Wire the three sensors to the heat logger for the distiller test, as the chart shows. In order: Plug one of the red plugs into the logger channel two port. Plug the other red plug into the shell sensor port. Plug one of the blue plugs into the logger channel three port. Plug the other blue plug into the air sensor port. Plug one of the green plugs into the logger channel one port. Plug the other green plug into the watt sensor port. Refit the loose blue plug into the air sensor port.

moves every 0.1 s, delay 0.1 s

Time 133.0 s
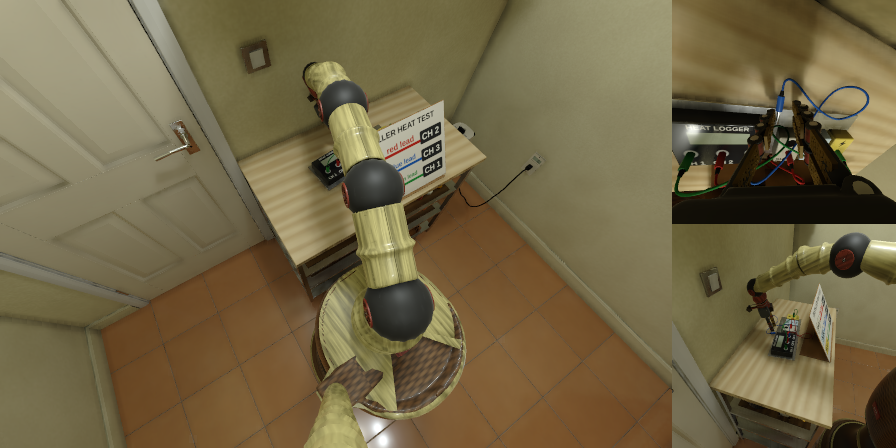C564 R509725465531595498560483578028e510613374

hold
hold
hold
hold
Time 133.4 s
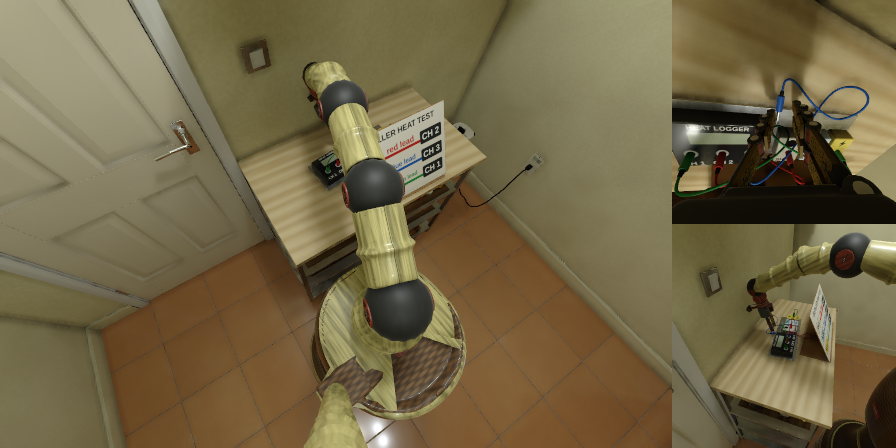C564 R509725465531595498560483578028e510613374

hold
hold
hold
hold
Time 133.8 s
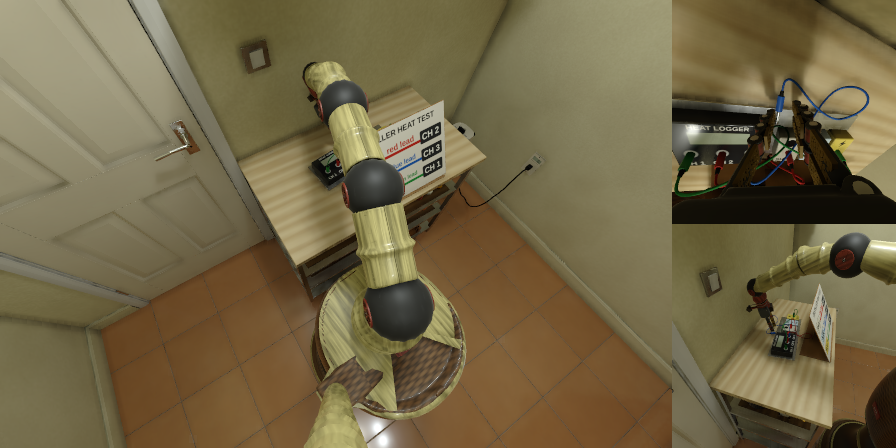C564 R509725465531595498560483578028e510613374

hold
hold
hold
hold
